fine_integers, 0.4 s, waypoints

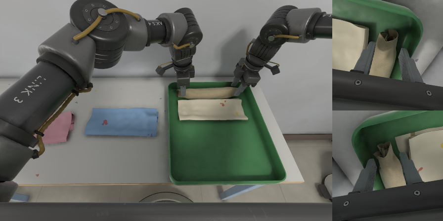R 599 -302 51, 4 10 -99, -100 -1 -4, 43. L 597 -72 52, 4 -10 -99, 100 1 4, 42. Base. Head 0 55. Camera 123 -1 566, 57 0 -82, 0 -100 0
59921,-30203,5073,-21636,21384,674,4261,59668,-7208,5153,21409,21607,-682,4236,0,0,0,7,9610

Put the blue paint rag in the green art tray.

59625,-30204,8653,-21638,21396,685,4273,59330,-7188,8710,21401,21597,-701,4240,0,0,1,17,9608
